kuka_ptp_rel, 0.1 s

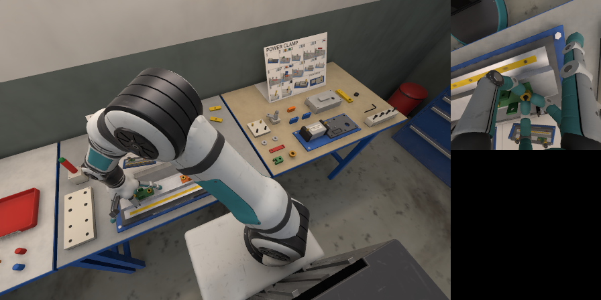R joints -47 33 108 -1 39 30, 410 371 78, 0 -1 -100, 95 30 0, 14, tips 0 -16 133, 98 -32 141, 9 12 133, -9 12 132, -95 -31 142. Torso joints 733. Base. Head -23 55. Camera 7 161 818, 52 -23 -82, -40 -92 0

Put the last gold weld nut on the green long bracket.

GRIP(0.0)
